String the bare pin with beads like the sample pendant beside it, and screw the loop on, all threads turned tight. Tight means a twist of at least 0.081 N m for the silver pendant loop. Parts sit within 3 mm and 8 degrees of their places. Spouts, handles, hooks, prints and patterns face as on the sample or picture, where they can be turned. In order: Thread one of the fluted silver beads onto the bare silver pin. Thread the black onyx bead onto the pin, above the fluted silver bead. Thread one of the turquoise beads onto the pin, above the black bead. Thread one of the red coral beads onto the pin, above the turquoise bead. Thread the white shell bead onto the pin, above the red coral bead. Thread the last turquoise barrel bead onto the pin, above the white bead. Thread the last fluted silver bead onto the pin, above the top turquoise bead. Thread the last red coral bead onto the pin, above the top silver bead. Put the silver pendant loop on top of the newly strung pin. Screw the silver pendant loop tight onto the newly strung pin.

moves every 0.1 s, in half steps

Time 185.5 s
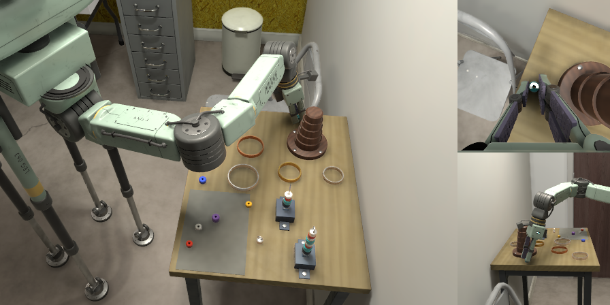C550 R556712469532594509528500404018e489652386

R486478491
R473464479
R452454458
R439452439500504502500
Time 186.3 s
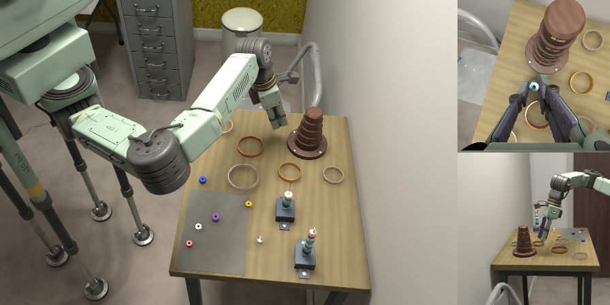C550 R537695446533594506517500402018e472643366

R473462401500518502500
R483462395500520502500
R489464393500520502500
R497464392500518500500
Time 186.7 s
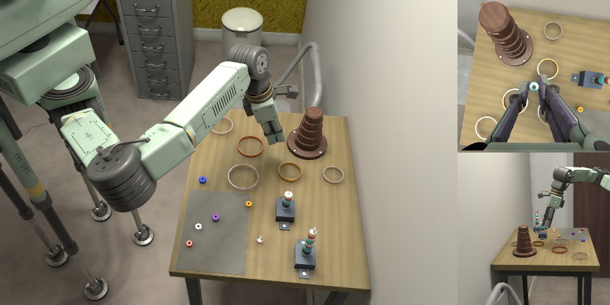C550 R534688424533594502504501400018e457640356

R505464394498518500500
R511466392498518500500
R515468393500518500500
R515474395500518500500
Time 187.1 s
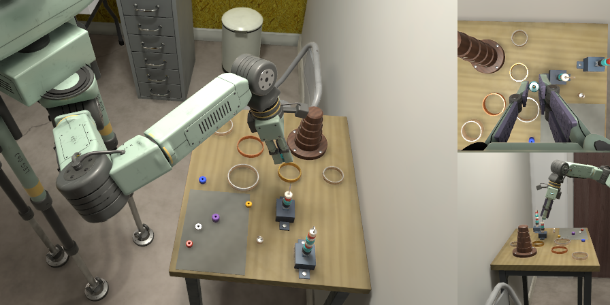C550 R536681403533594498492501400018e446639350

R515478401498516500500
R514486413498512500500
R509496436
R504502462
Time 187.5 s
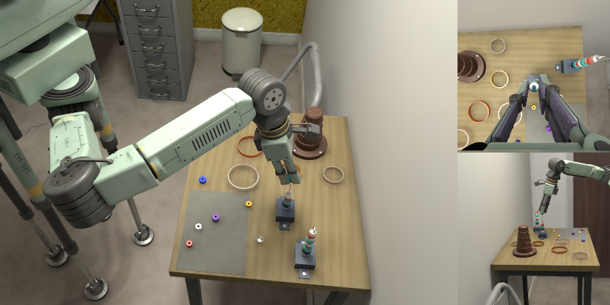C550 R538679387533594496485501401018e441640348

hold
hold
hold
R500500500
hold
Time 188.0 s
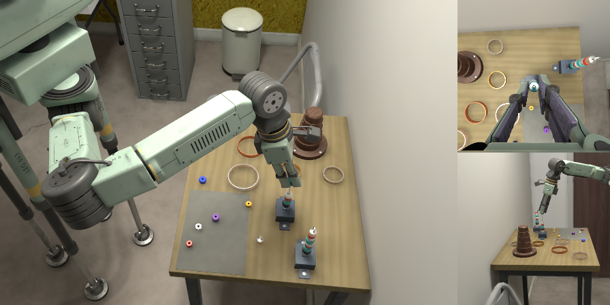C550 R538679386533594495485500401018e440640347

R500506500
R500514502
R500520502e502516494
R500522500
